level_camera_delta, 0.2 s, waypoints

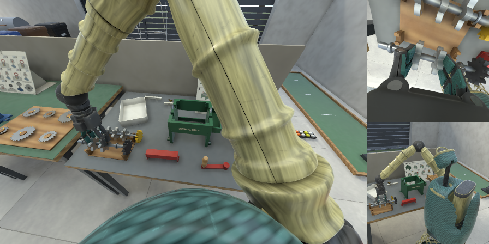R -401 471 340, -2 99 -16, 99 0 -13, 64. Base. Head -19 46. Camera 601, 0 72 70, 100 0 0

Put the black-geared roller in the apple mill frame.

R500495500500500499490 B500500500
